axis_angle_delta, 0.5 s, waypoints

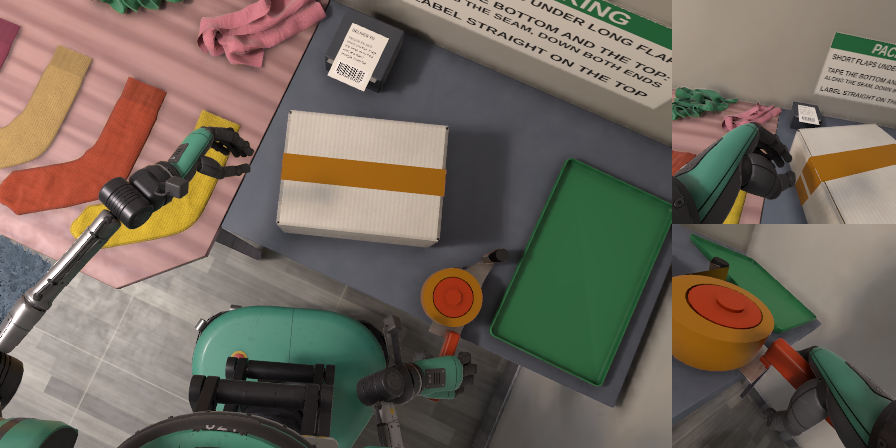R 169 -335 -23, 11 -14 -98, 5 -99 15, 55, tips 19 13 124, 21 85 125, 4 81 124, -13 82 121, -27 85 110. L 492 53 163, 1 -71 -70, -100 -2 0, 12, tips 15 -33 125, 21 -60 125, 4 -60 125, -13 -61 122, -27 -63 109. Base. Camera 269 -131 1199, 12 2 -99, 8 -100 -1

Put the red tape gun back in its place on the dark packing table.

right position: 0.0 0.1 2.7; gripper: 7.9; thumb: -0.5 -1.6 0.0; index: 0.0 1.1 0.0; middle: 0.0 1.5 0.1; ring: 0.0 1.4 0.0; little: 0.0 1.1 -0.3
left position: 0.0 0.0 0.0; gripper: 1.2; thumb: 0.0 0.0 0.0; index: 0.0 0.0 0.0; middle: -0.1 0.0 0.1; ring: 0.0 -0.1 0.0; little: 0.0 0.0 0.0
base: 0.0 0.0 0.0
